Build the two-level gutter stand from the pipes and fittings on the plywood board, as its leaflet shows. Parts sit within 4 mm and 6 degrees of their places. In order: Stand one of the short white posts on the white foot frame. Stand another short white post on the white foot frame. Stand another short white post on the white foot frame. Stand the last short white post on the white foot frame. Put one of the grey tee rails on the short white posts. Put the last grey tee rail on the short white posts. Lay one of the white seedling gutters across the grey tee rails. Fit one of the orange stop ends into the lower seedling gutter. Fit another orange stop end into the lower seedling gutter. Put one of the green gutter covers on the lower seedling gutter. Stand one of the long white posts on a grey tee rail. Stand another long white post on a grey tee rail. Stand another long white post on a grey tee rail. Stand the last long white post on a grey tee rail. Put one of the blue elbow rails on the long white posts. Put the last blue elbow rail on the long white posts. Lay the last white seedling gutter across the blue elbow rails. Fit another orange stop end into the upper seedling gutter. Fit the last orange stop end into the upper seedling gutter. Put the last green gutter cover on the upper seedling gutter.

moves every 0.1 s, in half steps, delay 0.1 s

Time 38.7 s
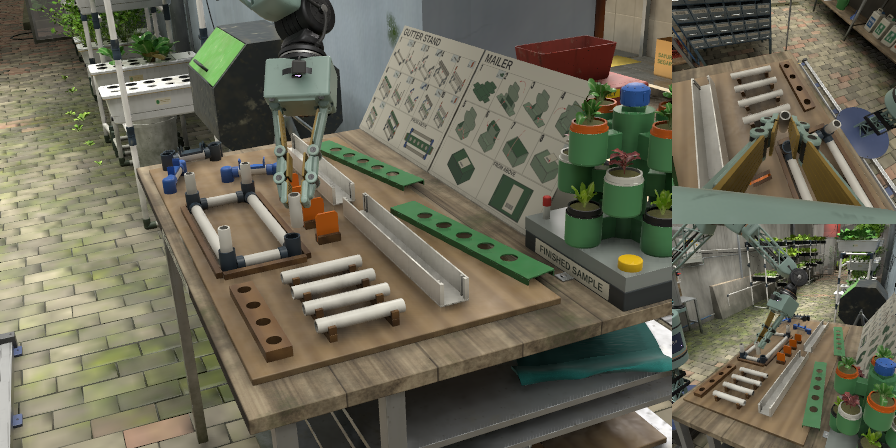C523 R473625572490575434401501516020e399487580

R486526540492504503500
R492526517
R498524504
R500516498
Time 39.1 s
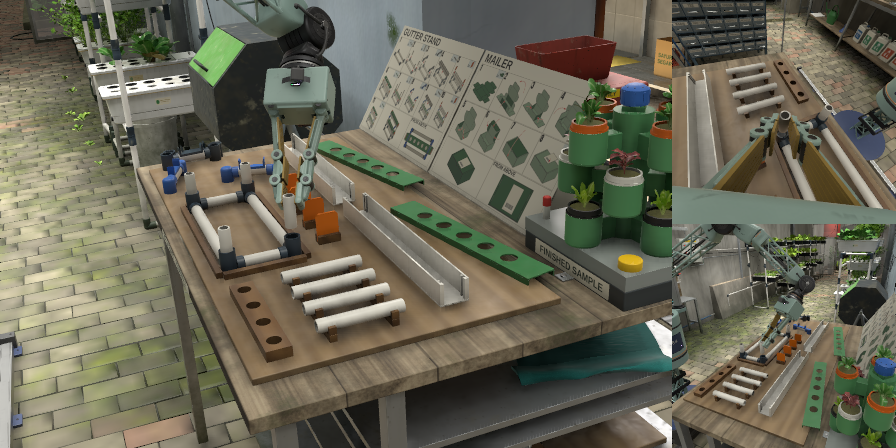C523 R470629580488570430402500517020e401497590

hold
hold
hold
hold
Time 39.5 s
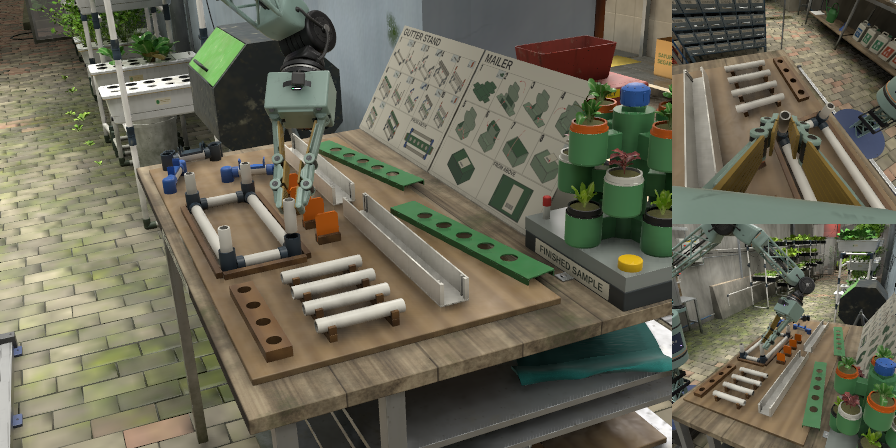C523 R471631579488571431402500518020e402498589

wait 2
R500502500
R498506502
R498510502500500498500
R500510502
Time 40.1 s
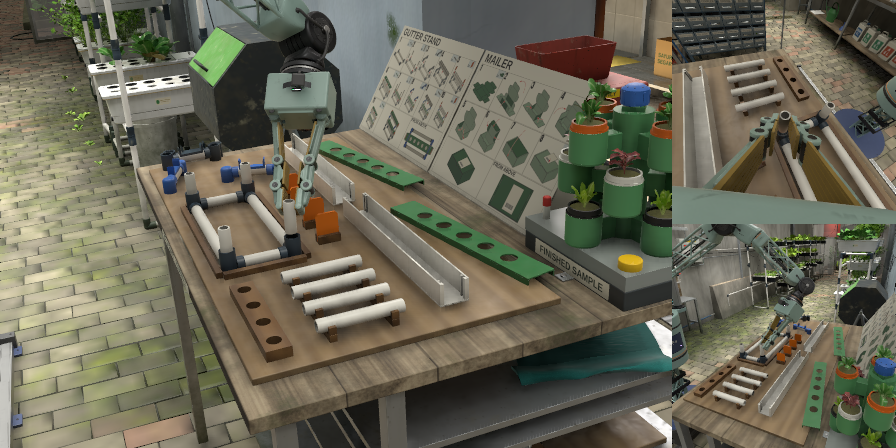C523 R470631580487571431402500518020e402498590

R500510500
R500510500
R500510500
R500510500
